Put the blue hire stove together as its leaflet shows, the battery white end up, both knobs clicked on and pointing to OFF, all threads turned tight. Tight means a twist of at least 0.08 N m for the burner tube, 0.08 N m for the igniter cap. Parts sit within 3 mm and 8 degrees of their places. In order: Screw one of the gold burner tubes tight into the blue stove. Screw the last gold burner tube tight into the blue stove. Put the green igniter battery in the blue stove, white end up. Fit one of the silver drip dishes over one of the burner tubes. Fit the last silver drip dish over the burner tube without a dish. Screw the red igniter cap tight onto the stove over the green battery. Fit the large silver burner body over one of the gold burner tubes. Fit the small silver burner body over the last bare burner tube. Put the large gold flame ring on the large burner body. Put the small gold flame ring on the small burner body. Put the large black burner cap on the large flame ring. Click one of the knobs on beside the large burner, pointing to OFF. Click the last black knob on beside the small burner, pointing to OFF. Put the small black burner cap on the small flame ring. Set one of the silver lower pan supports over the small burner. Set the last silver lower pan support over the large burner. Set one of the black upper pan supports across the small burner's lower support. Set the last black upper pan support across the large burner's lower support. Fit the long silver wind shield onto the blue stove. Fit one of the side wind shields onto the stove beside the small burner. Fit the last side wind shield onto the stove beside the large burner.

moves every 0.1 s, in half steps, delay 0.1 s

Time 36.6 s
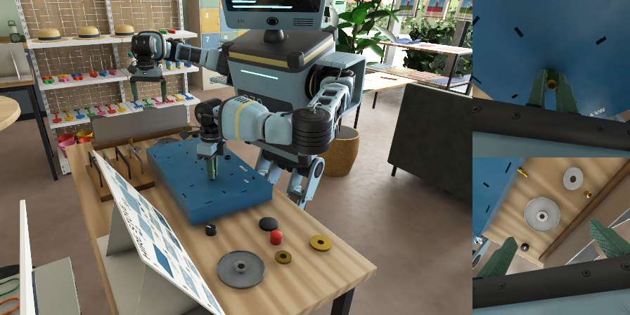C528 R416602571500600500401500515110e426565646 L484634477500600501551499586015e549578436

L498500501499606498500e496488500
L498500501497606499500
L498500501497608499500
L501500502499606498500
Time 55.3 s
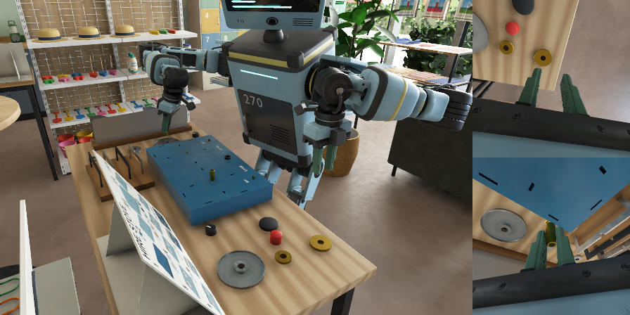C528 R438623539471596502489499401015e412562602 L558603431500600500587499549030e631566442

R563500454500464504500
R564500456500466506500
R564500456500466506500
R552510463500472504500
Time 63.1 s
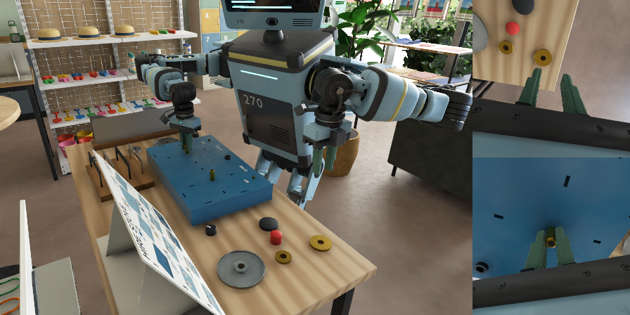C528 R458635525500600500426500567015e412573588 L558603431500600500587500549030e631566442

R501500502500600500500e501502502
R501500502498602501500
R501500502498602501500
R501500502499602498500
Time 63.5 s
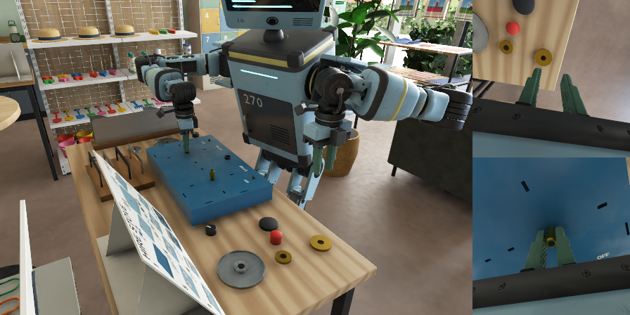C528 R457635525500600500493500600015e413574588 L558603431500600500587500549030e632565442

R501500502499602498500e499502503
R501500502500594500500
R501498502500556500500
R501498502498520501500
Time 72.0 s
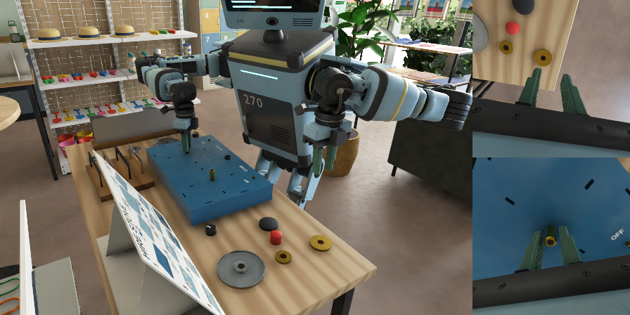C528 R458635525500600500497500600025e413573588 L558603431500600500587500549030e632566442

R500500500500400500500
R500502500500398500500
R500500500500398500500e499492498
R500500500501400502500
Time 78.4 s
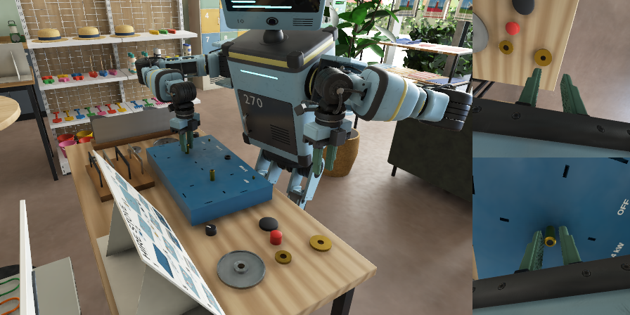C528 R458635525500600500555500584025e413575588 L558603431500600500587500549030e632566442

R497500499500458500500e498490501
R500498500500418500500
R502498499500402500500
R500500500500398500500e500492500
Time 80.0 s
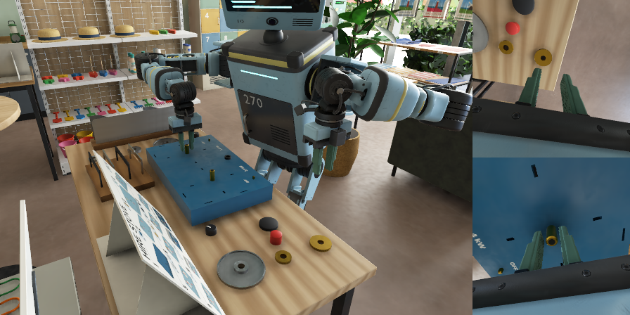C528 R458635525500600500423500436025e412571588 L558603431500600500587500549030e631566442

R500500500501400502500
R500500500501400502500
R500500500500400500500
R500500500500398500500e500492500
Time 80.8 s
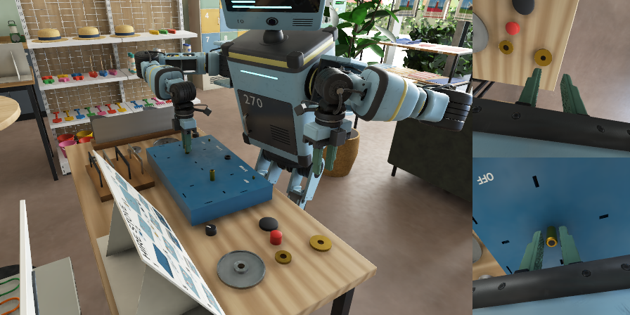C528 R458635525500600500562500421025e412569587 L558603431500600500587500549030e631566442

R500500500501398502500
R499498498500406500500
R500500500500442500500
R500500500500480500500
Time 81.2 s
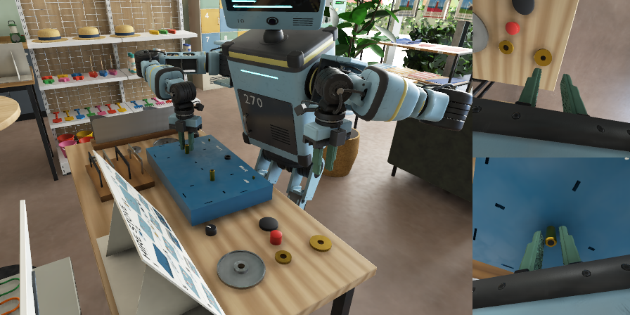C528 R458635525500600500596500473025e413568587 L558603431500600500587500549030e632566442

hold
R500500500500500500475
hold
hold
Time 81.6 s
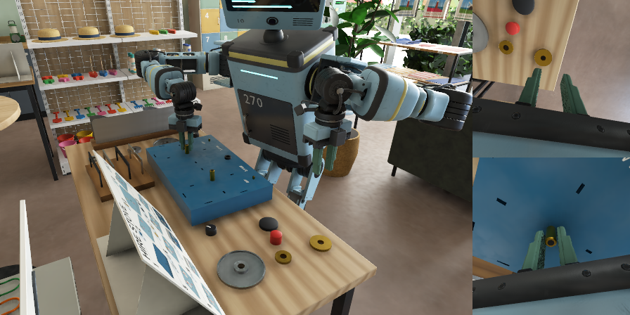C528 R458635525500600500597500475015e413568587 L558603431500600500587500549030e632566442

hold
R500500500500508500500
R500500500500544500500
R500500500499582498500e499498503
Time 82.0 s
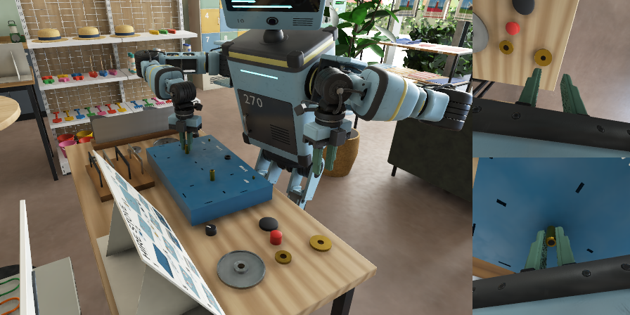C528 R458635525500600500592501461015e413568587 L558603431500600500587500549030e632565442

R500500500499598498500
R500500500500600500500
R500500500500602500500
R500500500500602500500e500500500
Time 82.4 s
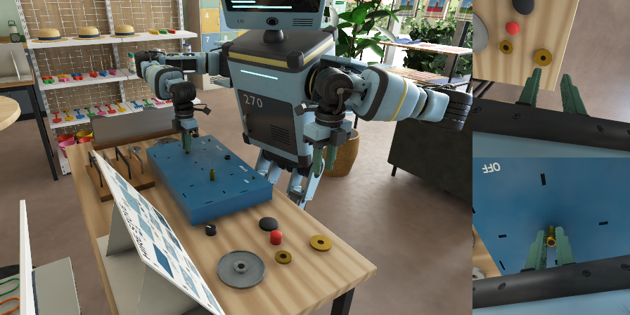C528 R458635525500600500540500408015e413569587 L558603431500600500587500549030e632566442

R500500500500600500500
R500500500500600500500
R500500500500602500500
R499500503498602501500e499502503
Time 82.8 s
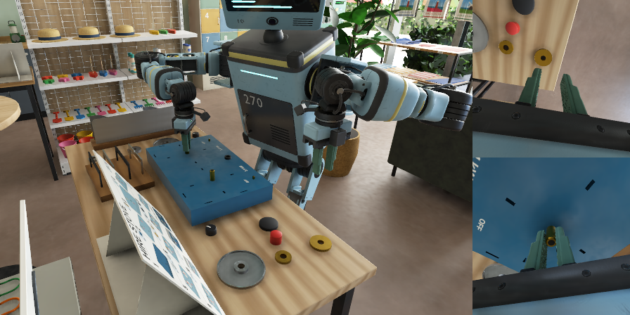C528 R458635525500600501465500406015e413570587 L558603431500600500587500549030e632566442

R499500503498602501500
R499500503499604498500
R501500502499602498500e501502502
R501500502500600500500
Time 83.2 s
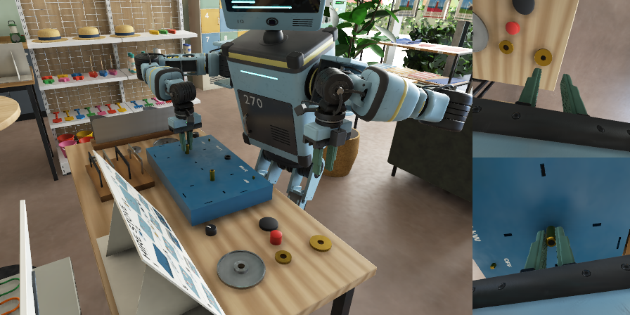C528 R458635525500600500409500459015e412571587 L558603431500600500587500549030e632566442

R501500502500600500500
R501500502500602500500
R501500502500602500500e499500503
R501500502500602500500
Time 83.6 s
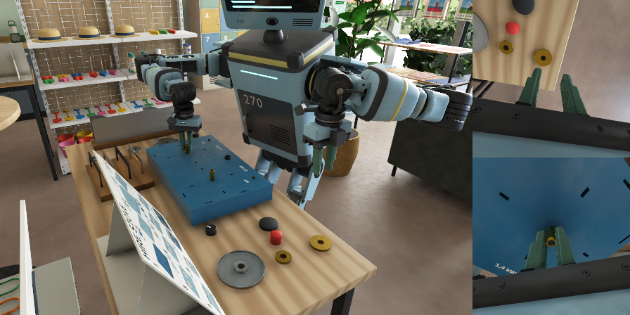C528 R458635525500600500406500534015e413572587 L558603431500600500587500549030e632566442

R501500502500602500500
R501498502497602499500
R501498502498602501500e499502503
R501498502500602500500
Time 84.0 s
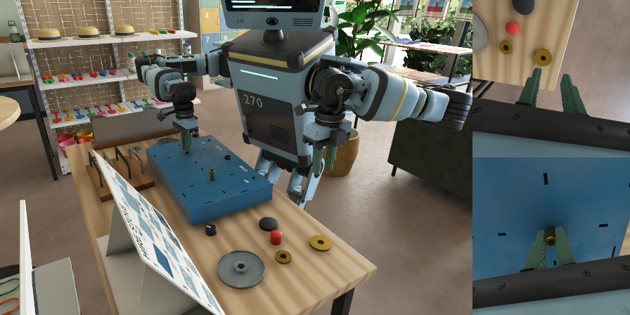C528 R458635525499600500455500590015e413573588 L558603431500600500587500549030e631566442

R500500500499604498500
R498500501499604498500e500502504
R498500501500604500500
R501500502500596500500
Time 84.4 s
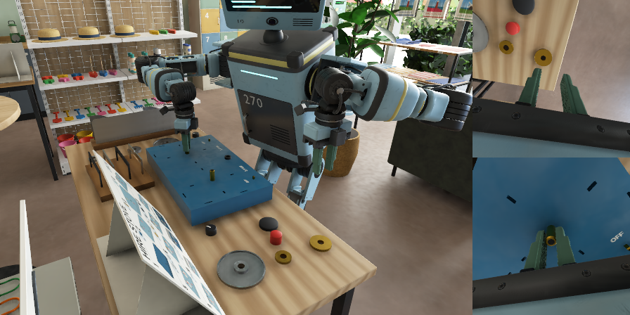C528 R458635525500600500531500595015e413574588 L558603431500600500587500549030e632566442

R501500502500560500500
R501500502500522500500
hold
hold
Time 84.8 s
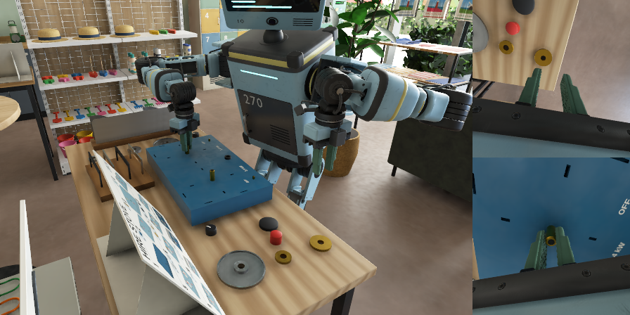C528 R458635525500600500555500583015e413575588 L558603431500600500587500549030e632566442

R501500502500500500515
hold
hold
hold
R499496498
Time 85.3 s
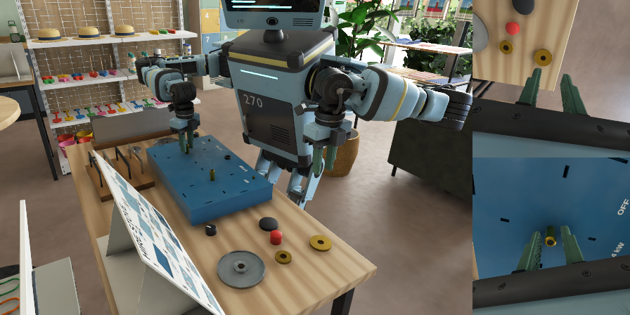C528 R458635525500600500555500583030e413575588 L558603431500600500587500549030e632566442

R500476500
R503454497500498500500
R513452479500488500500
R518460460500478500503e508474456
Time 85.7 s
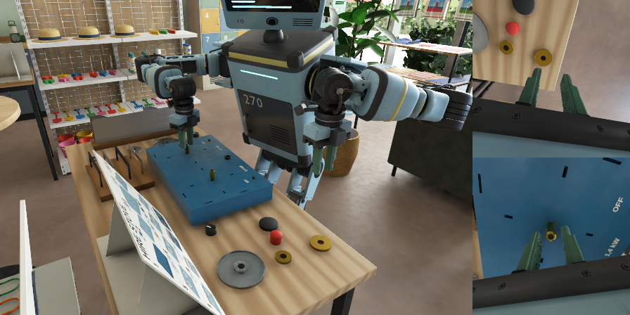C528 R458628524500600500554500584030e413571586 L558603431500600500587500549030e631566442

R490478450500472500500e507482465
R457494448500468500500e504494483
R437502452500466500500e501500491
R431500453500464500500
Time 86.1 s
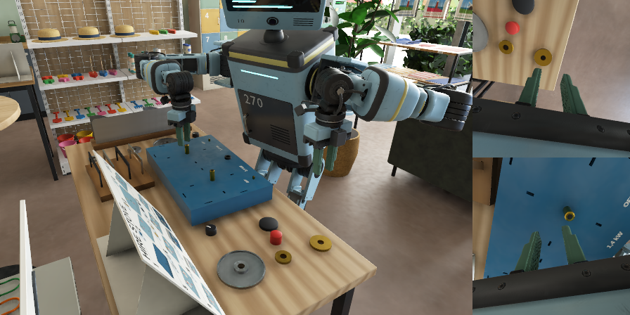C528 R454624514500600500533500594033e414569580 L558603430500600500587500549030e631566442

R430500451500464500500
R430498451498464501503
R433500452498466501500
R431500453498466501500
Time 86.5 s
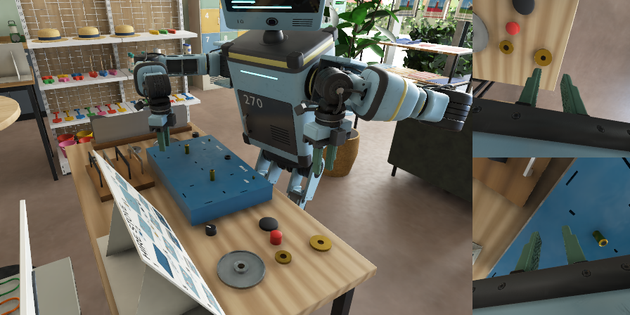C528 R438624503500600500507500600036e415570576 L558603431500600500587500549030e631566442

R430500451499466503500e511494469
R432500450501466502500
R432498450500464500500
R431502453498464501503
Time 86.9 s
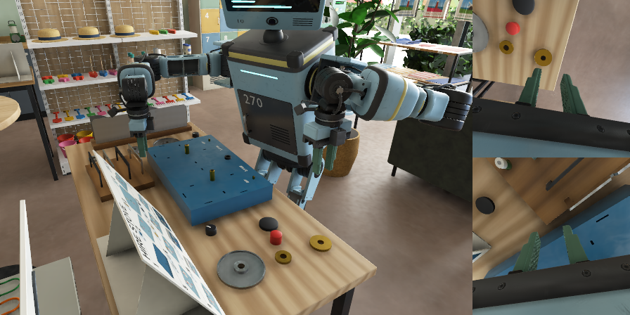C528 R423624492500600501481499598036e418569568 L558603431500600500587500549030e632566442

R430500451499464503500
R433504452499466503500
R438522454499468503500
R445544460499472503500
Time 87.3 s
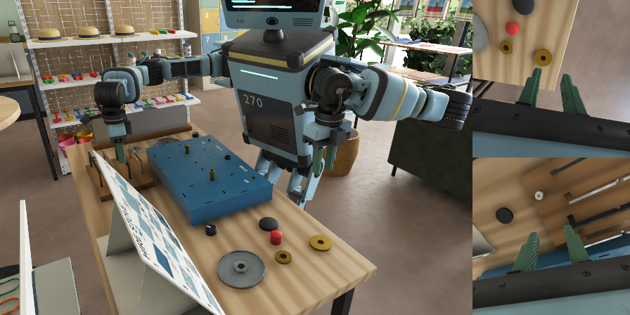C528 R408625482500600500455500589039e424571556 L558603431500600500587500549030e631566442

R466552475501482502500
R485546491
R495530498498498501500
hold
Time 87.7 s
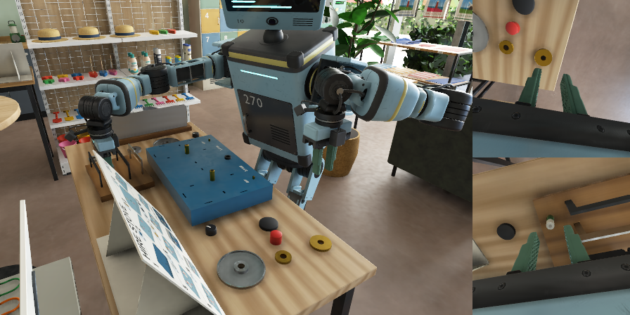C528 R401635477500600501446500584039e429576549 L558603431500600500587500549030e631566442

hold
hold
R501518497
R502532495
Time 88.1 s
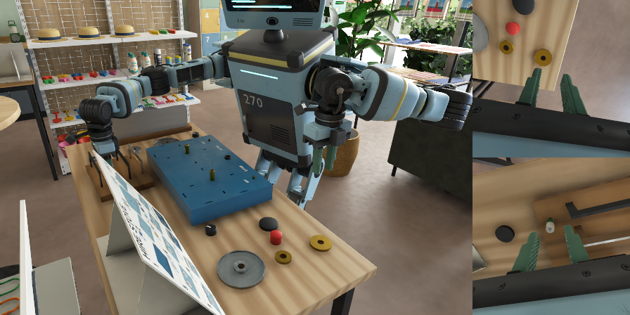C528 R401636477500600500446500584039e429576549 L558603431500600500587500549030e632566442

R503536497
R499526498
R500516500
hold
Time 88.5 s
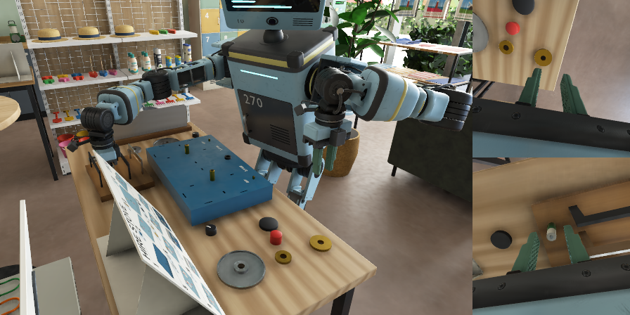C528 R401643476500600500446500584039e430580548 L558603431500600500587500549030e632566442

R500500500
R500500500501500502461
hold
hold
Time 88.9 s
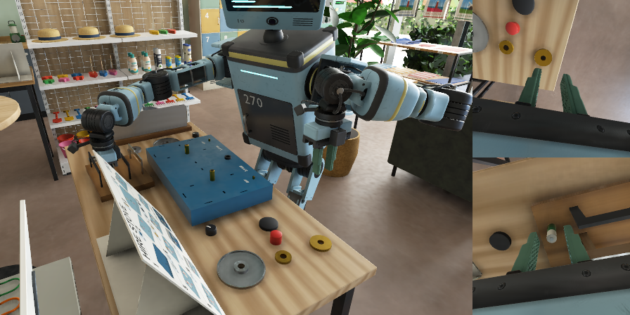C528 R402643476499600500445500584026e430580548 L558603431500600500587500549030e632566442

R500500500
hold
hold
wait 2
R500474500e496480502
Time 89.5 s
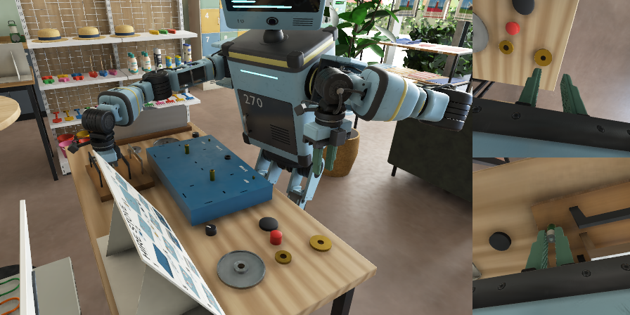C528 R401643476499600500446500584013e430580548 L558603431500600500587500549030e632566442

R502448499e492466506
R508428503e486460512
R518424508501498497500e484462519
R537424515e477462533
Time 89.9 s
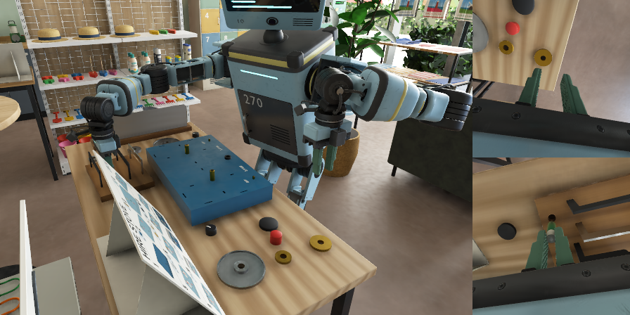C528 R403629477499600500445500584013e427571551 L558603431500600500587500549030e631566442

R557442524500496500500e471470544
R573462530500494500500e470480549
R586482536501492497500e475492545
R594494539501492497500e479498539
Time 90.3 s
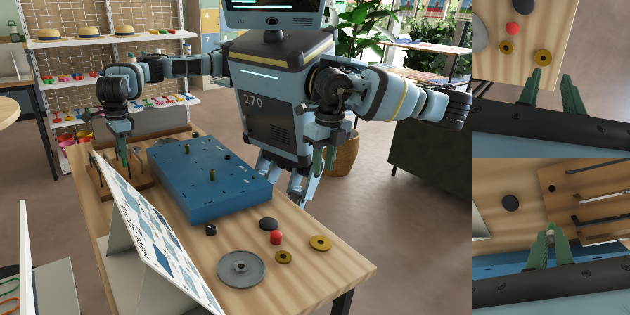C528 R419620484499600500442500581013e421567561 L558603431500600500587500549030e632566442

R594498539501494497500e484500530
R596502538502494499500e489502522
R595502537502492499500e493500516
R593500537501492497500e497500508
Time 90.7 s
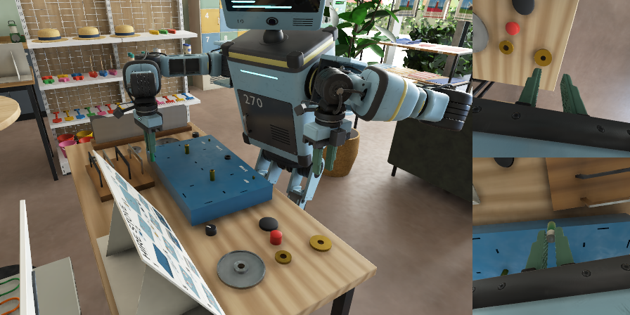C528 R439619492499600500437499578013e418567567 L558603431500600500587500549030e632566442

R594502539501492497500e499500503
R596502538501492497500
R595502537502492499500
R593502537502494499500
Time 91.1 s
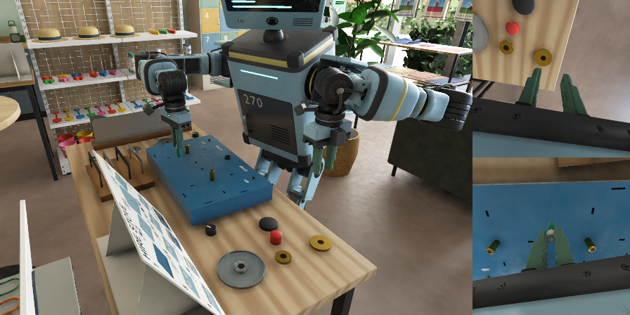C528 R460620501499600501433499574013e419567566 L558603431500600500587500549030e632566442

R594500539499494498500
R594500539499492498500e515494472
R596500538502492499500
R593500537502492499500
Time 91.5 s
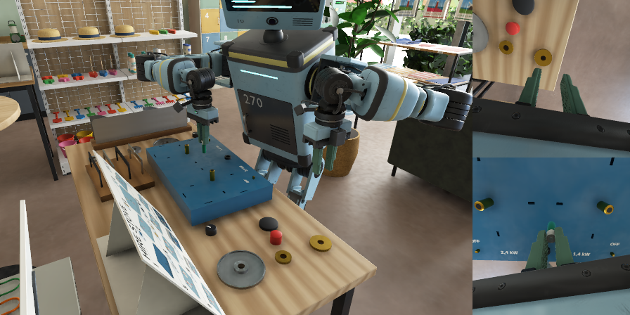C528 R481619509499600501429499570013e422566559 L558603431500600500587500549030e632566442

R589504537502492499500
R568512528
R542520517499498498500
R518522508499498498500
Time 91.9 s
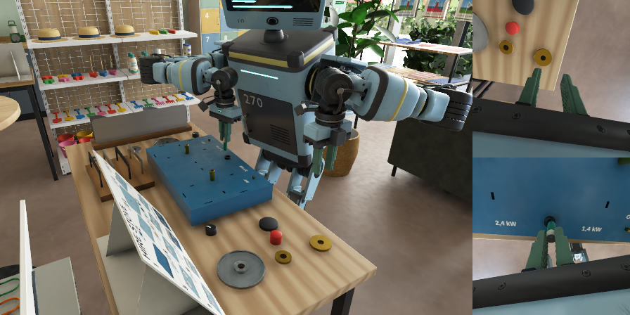C528 R496622516500600501426499568013e427567551 L558603431500600500587500549030e632566442

R505520502
R500512500
hold
hold
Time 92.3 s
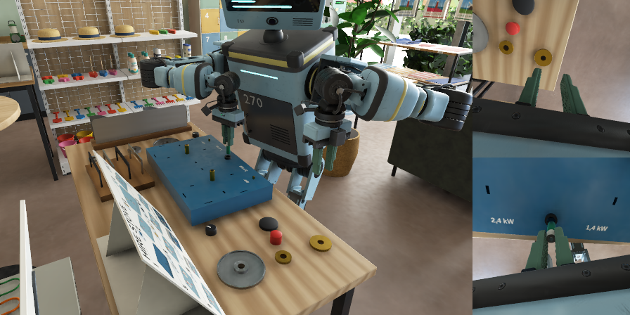C528 R496625516500600501426500567013e427569551 L558603431500600500587500549030e632566442

hold
R497506499
R497514497
R497516499
R500516500
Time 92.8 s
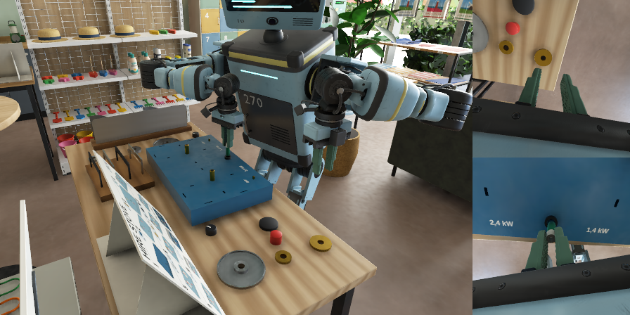C528 R496627516500600501426499567013e427570551 L558603431500600500587500549030e632566442

R500518500
R500518500
R500510500
hold
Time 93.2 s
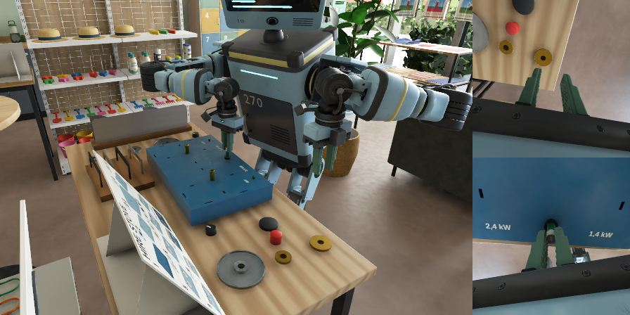C528 R496630515500600501426500567013e427573551 L558603431500600500587500549030e632566442

hold
R500514500
R500530500
R500530500
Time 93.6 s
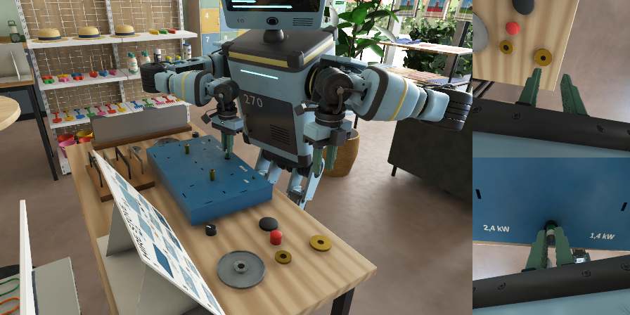C528 R496633515500600501426500567013e427575551 L558603431500600500587500549030e632566442

R498522501e500506500
hold
R500502500
R500502500
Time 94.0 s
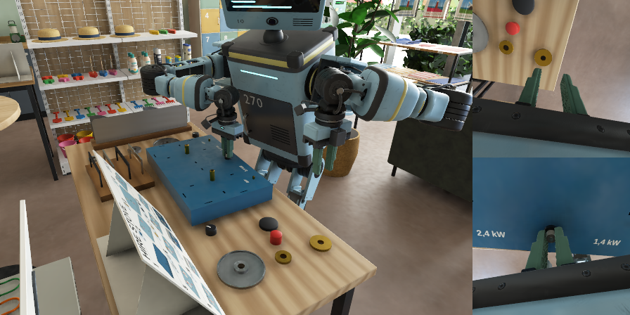C528 R496636515500600501426500567013e427575551 L558603431500600500587500549030e631566442

hold
R500502500500500500516
hold
hold
hold
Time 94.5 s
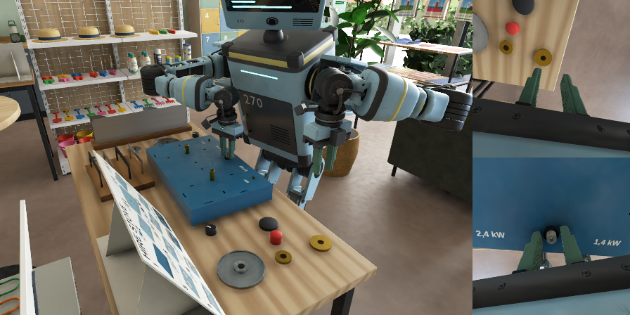C528 R496637515500600501426500567029e427575551 L558603431500600500587500549030e631566442

R501496502
R498472501
R489450505500498500503
R459450517
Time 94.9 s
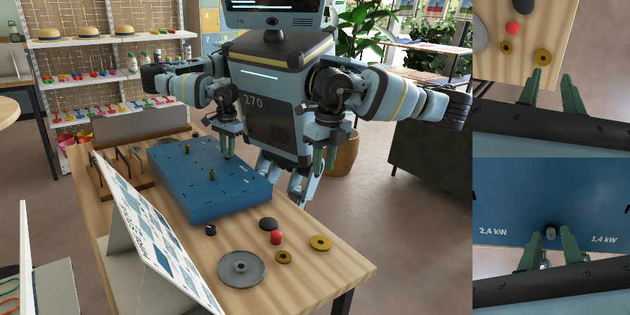C528 R495631516500600500425500567029e426572552 L558603431500600500587500549030e632566442

R426464530502496499508
R409482537500494500500
R404494540500492500504
R403500544500492500500
